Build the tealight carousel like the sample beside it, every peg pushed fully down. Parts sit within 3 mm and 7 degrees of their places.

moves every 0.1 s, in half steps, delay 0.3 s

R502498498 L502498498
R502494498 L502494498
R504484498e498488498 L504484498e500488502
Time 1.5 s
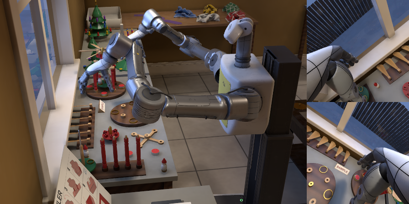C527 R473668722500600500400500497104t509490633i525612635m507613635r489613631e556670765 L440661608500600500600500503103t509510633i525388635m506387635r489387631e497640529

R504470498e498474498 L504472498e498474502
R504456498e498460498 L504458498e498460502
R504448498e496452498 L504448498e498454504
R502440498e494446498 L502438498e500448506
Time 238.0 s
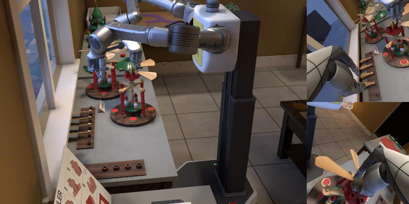C527 R478671699500600502552502415002t517538634i517563635m507549568r489547560e476597802 L442652620500600500545500411009t515468635i516432635m507453580r489457571e530591559

R502502500
R502504502
R502506502
R504506502
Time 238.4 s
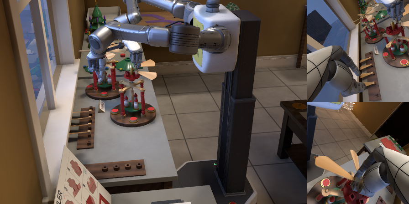C527 R478672699500600501553501415002t517538634i517563635m507549568r489547560e476598801 L442652620500600500545500411009t515468635i516432635m507453580r489457571e530591559

hold
R502500502
hold
hold
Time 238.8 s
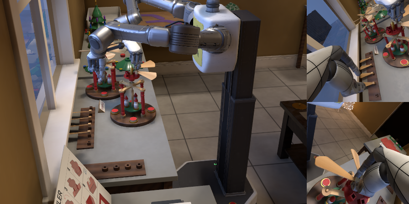C527 R478673699500600501553501415002t517538634i517563635m507549568r489547560e475599801 L442652620500600500545500411009t515468635i516432635m507453580r489457571e530591559

hold
R500504504500500496500
R498510504498500494500i501491497
R498514504498500494500
R498512504498498496500
R500506504
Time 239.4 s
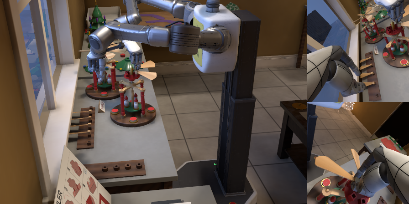C527 R478674699501600501553500415002t517538634i517563635m507549568r489547560e475599801 L442652620500600500545500411009t515468635i516432635m507453580r489457571e530591559

hold
hold
Rt501508497i501493498
Rt500503499i500498499
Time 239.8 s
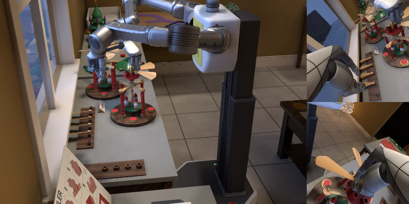C527 R477676699504600500554498416002t517538634i517564635m507549568r489547560e475602802 L442652620500600500545500411009t515468635i516432635m507453580r489457571e530591559

Rt500499500i500501500
R502496502
R502490502t500499500
R502482502t500499500i500501500
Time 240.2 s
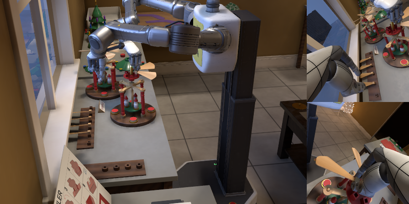C527 R477676699504600500554498416003t516538634i517565635m507549568r489547560e475602802 L442652620500600500545500411009t515468635i516432635m507453580r489457571e530591559

R502468502t500498500i500502500
R498458500t500498500e504478498
R479458487500504500500t500497500m500500502r500499503
R456468469500506500500m500501504r500499505
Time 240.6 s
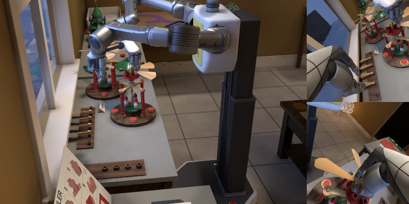C527 R477674699504600500554498416005t516536634i517566635m507549568r489547560e475602802 L442652620500600500545500411009t515468635i516432635m507453580r489457571e530591559

R435498454500510500500i500501500m500499505r500499506
R422528449500512500500t500499500i499501500m499498508r500499506e466526440
R422550449500514502500r500499505
R426560451500516502500m499501504r500498504
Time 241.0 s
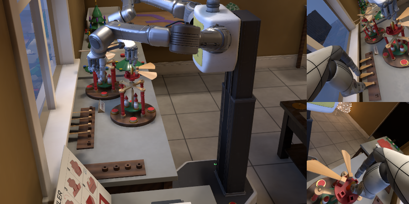C527 R471666695503600499551498414009t516533634i517568635m507549571r489546564e475598800 L442652620500600500545500411009t515468635i516432635m507453580r489457571e530591559

R431568455500516504500m500500502
R431570455498516504500m500500502r500499502e476548442
R433572457498516504500m500500502
R433574457500516504500m500500502
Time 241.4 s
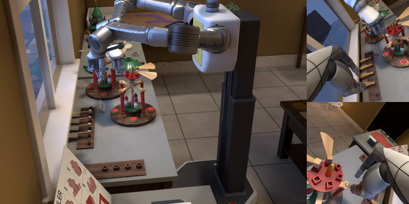C527 R455677684504600500542498409009t516533634i516569635m507547578r489544570e468604788 L442653620500600500545500411009t515468635i516432635m507453580r489457571e530591559

R435576456500516504500
R435576458500514504500e487556433
R435578460500514504500
R435576458500516504500
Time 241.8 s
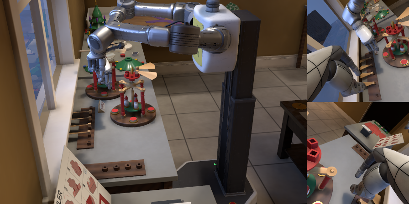C527 R441691675503600500533499405009t516533634i516569635m507547580r489543572e464614776 L442652620500600500545500411009t515468635i516432635m507453580r489457571e530591559

R439578458498516504500
R441580462498516504500
R448586468500514504500e516572413
R456584471500512504500e522568406
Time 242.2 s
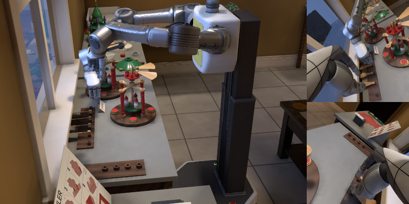C527 R427707666502600500523500403009t516533634i516569635m507547580r489543572e462626761 L442652620500600500545500411009t515468635i516432635m507453580r489457571e530592559

R473572480500510504500
R487554493
R498530502
hold
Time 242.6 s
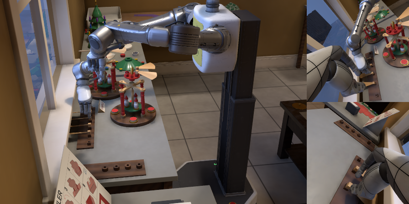C527 R417724658502600500514500401009t516533634i516569635m507547580r489543572e465640745 L442652620500600500545500411009t515468635i516432635m507453580r489457571e530591559

hold
hold
R504508498
R504520498
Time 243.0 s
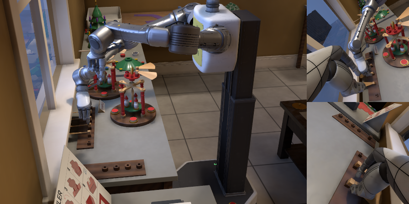C527 R415730658501600500512500401009t516533634i516569635m507547580r489543572e467646739 L442652620500600500545500411009t515468635i516432635m507453580r489457571e530591559

R506524498
R504518502
R504508504
hold
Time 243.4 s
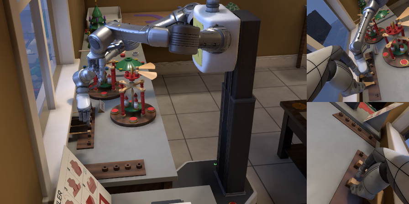C527 R416733657501600500512500401009t516533634i516569635m507547580r489543572e468648738 L442652620500600500545500411009t515468635i516432635m507453580r489457571e530591559

hold
hold
hold
hold
hold
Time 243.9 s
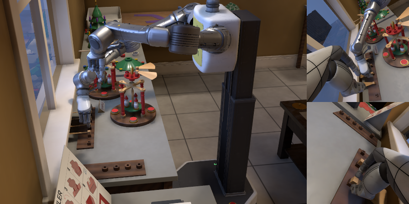C527 R416735657500600500512500401009t516533634i516569635m507547580r489543572e469650736 L442652620500600500545500411009t515468635i516432635m507453580r489457571e530591559

hold
Rt500503500i500498500
Rt501504500i501496500
Rt501504500
Rt500504500i500496500
Rt500499500i500496500
Ri500496500
Rt500503499i500498499
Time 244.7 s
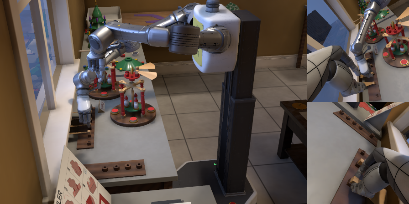C527 R416735657500600500512500401004t516536634i517565635m507547580r489543572e469650736 L442652620500600500545500411009t515468635i516432635m507453580r489457571e530591559

R504496504t501509498i501495498m500500498r500500498
Rt501513497i501491497m500500496r500500497
Rt501511497i502490497r500500497
R506490502t501510497i502489496m500500497r500500497
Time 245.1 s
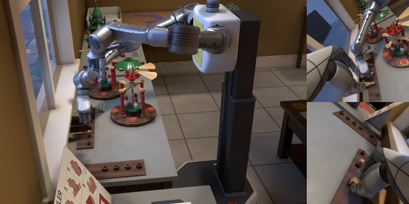C527 R416735657500600500512500401003t516535634i517563635m507547580r489543572e469650736 L442652620500600500545500411009t515468635i516432635m507453580r489457571e530591559

R506482502t501510497m500500497r500500497
R504474502t501510497m500500497r500500497
R502474504t501511497m500500497r500500497
R504478504t501511497m500500497r500501497
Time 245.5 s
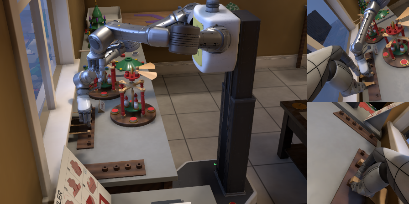C527 R416734657500600500512500401001t516537634i517563635m507547576r489544567e469650737 L442652620500600500545500411009t515468635i516432635m507453580r489457571e530591559

R504486502t501511497m500500497r500501497
Rt501511497m500500497r500501497
Rt501512497m500500497
Rt501512496i501491497m500501497r500501498
